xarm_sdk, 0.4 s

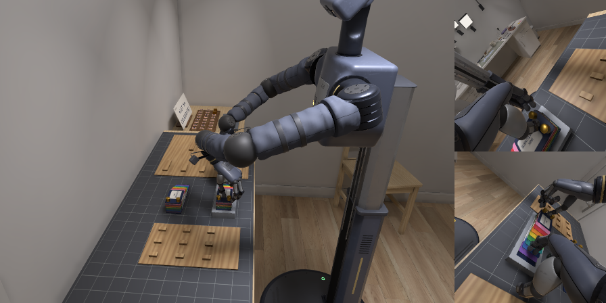R 425 -122 54, 1 2 -100, 4 100 2, 68, tips 15 5 124, 24 88 125, 6 88 125, -10 41 66, -22 39 59. L 414 75 92, 0 0 -100, 89 -47 0, 23, tips 15 -28 124, 23 -65 125, 6 -66 125, -10 -40 66, -22 -39 59. Base. Camera 390 1066 802, 3 -88 -47, -100 -3 0
right.set_servo_cartesian([424.6, -121.8, 53.5, 179.1, 0.4, 177.5])
right.set_gripper_position(601)
right.move_thumb(15.0, 5.2, 124.2)
right.move_index(24.1, 88.1, 125.1)
right.move_middle(6.3, 88.1, 125.2)
right.move_ring(-10.0, 40.5, 65.7)
right.move_little(-21.6, 39.2, 59.3)
left.set_servo_cartesian([414.1, 75.2, 91.9, -179.8, -0.2, 62.3])
left.set_gripper_position(205)
left.move_thumb(14.6, -27.6, 124.2)
left.move_index(23.5, -65.4, 125.1)
left.move_middle(6.1, -66.2, 125.2)
left.move_ring(-9.8, -39.9, 65.8)
left.move_little(-21.5, -39.3, 59.3)
base.move(0.0, 0.0, 0.0)

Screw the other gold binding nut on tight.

right.set_servo_cartesian([423.7, -123.2, 47.9, 180.0, -0.1, 177.5])
right.set_gripper_position(620)
right.move_thumb(15.2, 5.2, 124.3)
right.move_middle(6.3, 91.7, 127.0)
right.move_ring(-10.0, 40.6, 65.8)
right.move_little(-21.2, 39.7, 58.9)
left.set_servo_cartesian([415.3, 73.1, 91.0, -179.9, -0.1, 61.9])
left.move_thumb(14.0, -27.3, 124.4)
left.move_index(23.2, -65.7, 125.5)
left.move_middle(6.2, -66.4, 125.1)
left.move_ring(-9.8, -39.8, 65.8)
left.move_little(-21.2, -39.5, 58.7)
